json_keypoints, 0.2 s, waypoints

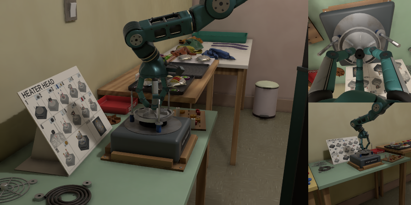R 499 -218 162, 0 1 -100, 99 12 0, 25, tips 0 -20 153, 18 10 152, -18 11 153. Base. Camera 1060 747 517, -48 -82 -30, -87 50 1
{"arm": {"points": [499.3, -219.1, 282.1, 476.6, -221.0, 162.2, 521.0, -215.8, 162.0], "thumb": [0.0, -20.5, 152.9], "index": [17.6, 10.1, 152.4], "middle": [-18.3, 10.6, 152.6]}, "base": [0.0, 0.0, 0.000]}

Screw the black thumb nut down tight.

{"arm": {"points": [498.7, -218.7, 281.0, 476.8, -227.4, 161.0, 521.2, -209.7, 161.1], "thumb": [0.0, -21.4, 152.7], "index": [19.5, 11.1, 151.9], "middle": [-20.3, 11.5, 152.1]}, "base": [0.2, 0.0, -0.001]}
